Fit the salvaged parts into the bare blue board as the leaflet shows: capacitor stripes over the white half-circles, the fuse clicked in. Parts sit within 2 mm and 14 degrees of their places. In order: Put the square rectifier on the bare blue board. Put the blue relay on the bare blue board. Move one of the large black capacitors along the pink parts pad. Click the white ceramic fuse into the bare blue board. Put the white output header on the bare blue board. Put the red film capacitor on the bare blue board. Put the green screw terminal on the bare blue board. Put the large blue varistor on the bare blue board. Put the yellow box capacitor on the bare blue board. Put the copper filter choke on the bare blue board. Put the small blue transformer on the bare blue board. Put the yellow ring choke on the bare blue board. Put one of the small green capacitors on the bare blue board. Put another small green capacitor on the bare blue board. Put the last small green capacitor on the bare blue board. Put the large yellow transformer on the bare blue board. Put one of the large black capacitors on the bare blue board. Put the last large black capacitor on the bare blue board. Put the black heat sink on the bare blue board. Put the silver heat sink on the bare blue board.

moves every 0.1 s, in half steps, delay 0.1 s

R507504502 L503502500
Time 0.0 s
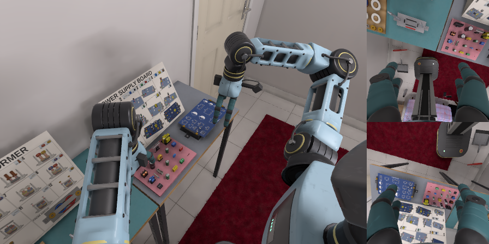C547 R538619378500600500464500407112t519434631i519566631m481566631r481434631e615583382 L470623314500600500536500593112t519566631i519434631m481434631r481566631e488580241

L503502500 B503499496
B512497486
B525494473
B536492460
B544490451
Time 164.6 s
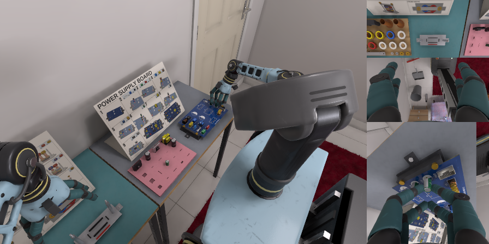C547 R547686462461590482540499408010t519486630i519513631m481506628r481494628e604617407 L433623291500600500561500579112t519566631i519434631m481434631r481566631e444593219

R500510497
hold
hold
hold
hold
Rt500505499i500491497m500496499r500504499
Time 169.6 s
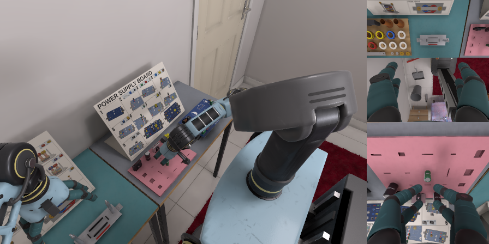C547 R483684373466591526440500420020t519482631i519518631m481518631r481482631e560637407 L433623291500600500561500579112t519566631i519434631m481434631r481566631e444594219

R503536503
R503534500
R503526500
R503518500
hold
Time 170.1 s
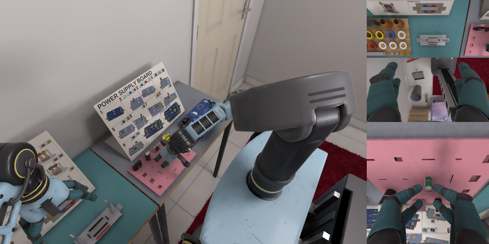C547 R483690373467591526440500420020t519482631i519518631m481518631r481482631e561639407 L433623291500600500561500579112t519566631i519434631m481434631r481566631e444594219

hold
hold
Rt500504500i500495500m500495500r500505500
hold
Ri500495500m500495500r500505500
Rt500504500i500498500m500496500r500504500
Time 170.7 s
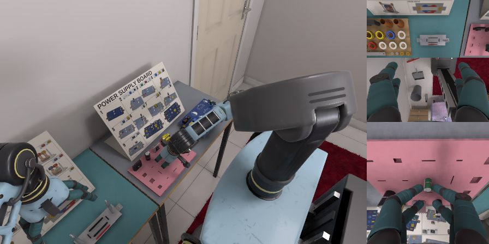C547 R483691373467591526440500420015t519485631i519516631m481516631r481485631e561640407 L433623291500600500561500579112t519566631i519434631m481434631r481566631e444594219

Rt500503499i500494498m500495498r500505498
Rt500506498i500488495m500490496r500510496
Rt500509496i500482492m500486493r500514493
R501496499i500484493
R501492499t500511496i500483493m500491496r500510496
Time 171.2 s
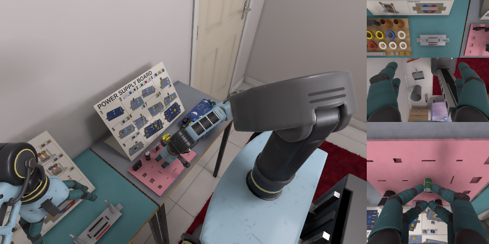C547 R483691373467591526440500420011t519486631i519513631m481507628r481494628e561640407 L433623291500600500561500579112t519566631i519434631m481434631r481566631e444594219

R503484500t500510496r500509496
R503482500
R503484500m500491496
hold
hold
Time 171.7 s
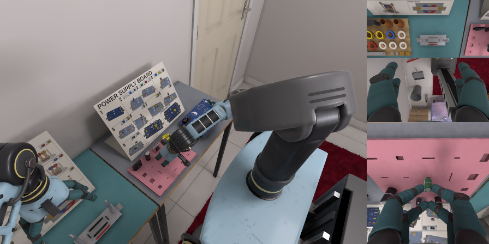C547 R483688373467591526440500420010t519487630i519513631m481506628r481495628e561639407 L433623291500600500561500579112t519566631i519434631m481434631r481566631e444594219

hold
hold
R503484503
R507466510
R516456531
R527458554
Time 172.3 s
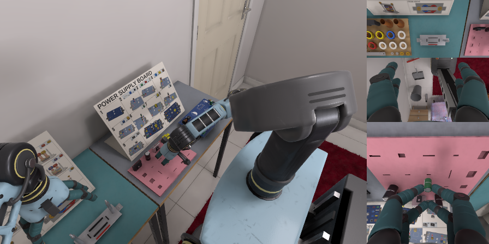C547 R483685374466591526440500420010t519487630i519513631m481506628r481495628e561638408 L433623291500600500561500579112t519566631i519434631m481434631r481566631e444594219

R541470583e579456524
R552482603e597450520
R559494615e610448513
R562498621e609450503
R560500623e605450496
